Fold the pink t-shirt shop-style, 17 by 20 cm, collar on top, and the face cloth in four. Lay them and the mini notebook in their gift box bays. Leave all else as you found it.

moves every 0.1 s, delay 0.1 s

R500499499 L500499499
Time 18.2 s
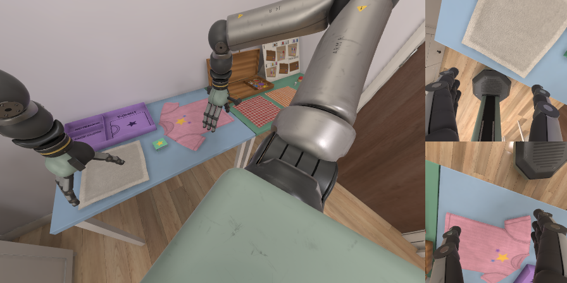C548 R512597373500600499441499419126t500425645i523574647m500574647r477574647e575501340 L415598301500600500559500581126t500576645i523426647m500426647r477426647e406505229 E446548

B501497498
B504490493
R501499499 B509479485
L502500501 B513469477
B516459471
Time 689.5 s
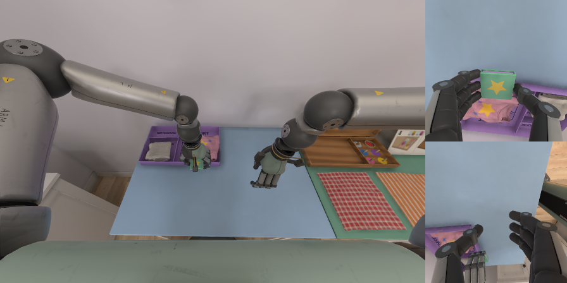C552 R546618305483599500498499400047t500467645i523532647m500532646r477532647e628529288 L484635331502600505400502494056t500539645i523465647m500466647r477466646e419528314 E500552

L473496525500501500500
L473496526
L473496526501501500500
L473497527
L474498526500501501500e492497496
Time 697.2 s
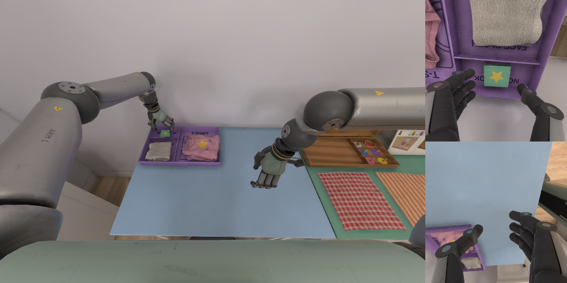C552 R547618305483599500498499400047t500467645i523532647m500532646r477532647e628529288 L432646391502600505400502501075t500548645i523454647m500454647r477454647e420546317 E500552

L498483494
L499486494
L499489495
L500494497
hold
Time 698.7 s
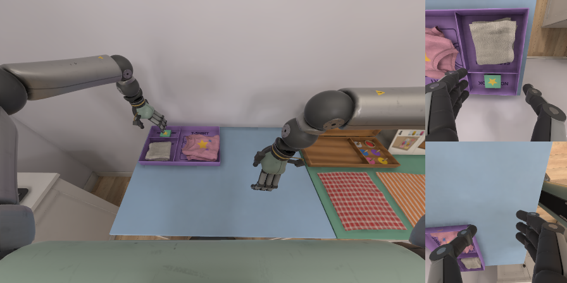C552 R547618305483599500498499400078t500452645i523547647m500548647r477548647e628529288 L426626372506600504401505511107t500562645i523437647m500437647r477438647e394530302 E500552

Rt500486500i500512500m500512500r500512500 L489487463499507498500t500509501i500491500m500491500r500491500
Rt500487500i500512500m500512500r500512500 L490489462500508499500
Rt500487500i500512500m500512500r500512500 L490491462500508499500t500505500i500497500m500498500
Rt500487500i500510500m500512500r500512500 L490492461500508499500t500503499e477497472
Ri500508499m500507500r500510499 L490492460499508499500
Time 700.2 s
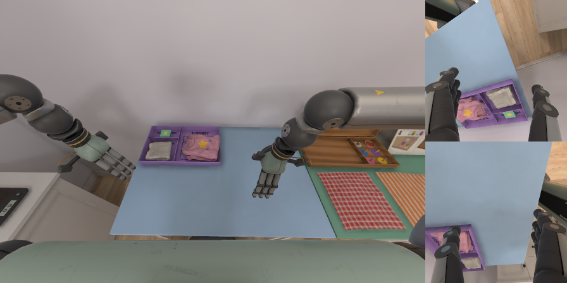C552 R547618305483599500498499400126t500424645i523574647m500574647r477574647e628529289 L411616313514599500414512550126t500576645i523426647m500426647r477426647e361538252 E500552

hold
hold
hold
hold
hold
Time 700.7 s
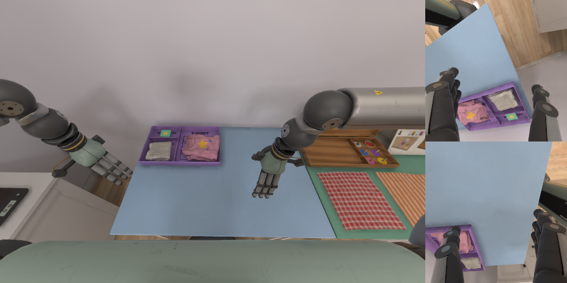C552 R547618305483599500498499400126t500424645i523574647m500574647r477574647e628529288 L411616311514599500415512551126t500576645i523426647m500426647r477426647e361538251 E500552

hold
hold
hold
hold
hold
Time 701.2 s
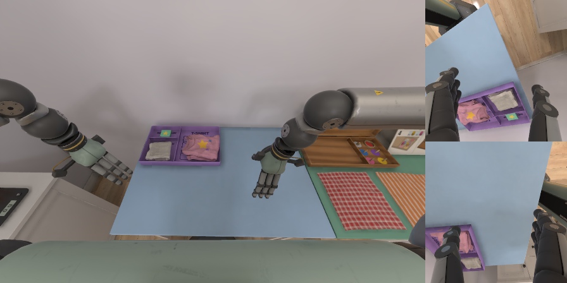C552 R547618305483599500498499400126t500424645i523574647m500574647r477574647e628529289 L411616311514599500415512551126t500576645i523426647m500426647r477426647e361538251 E500552

hold
hold
hold
hold
hold
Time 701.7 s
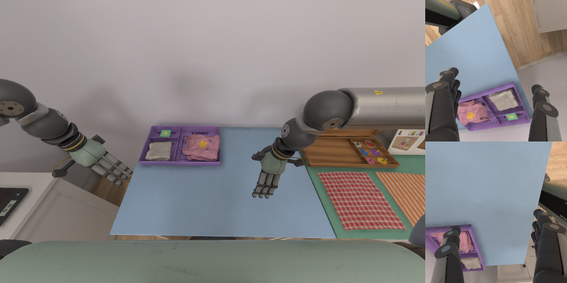C552 R547618305483599500498499400126t500424645i523574647m500574647r477574647e628529289 L411616311514599500415512551126t500576645i523426647m500426647r477426647e361538251 E500552

done
